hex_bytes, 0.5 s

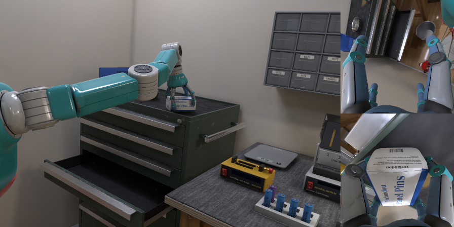R 64 226 1190, 26 96 11, 46 -23 86, 101, tips 0 -58 124, 55 0 124, 0 57 124, -55 0 124. L -652 15 948, 61 74 28, 34 8 -94, 126, tips 0 73 123, 73 0 123, 0 -73 123, -73 0 123. Camera 1227, 2 23 97, 100 -9 0

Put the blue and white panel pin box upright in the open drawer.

7C67CA65680080080050E800800800800800800800800800800800800800800800800800800000800800800800800800800800800800800800
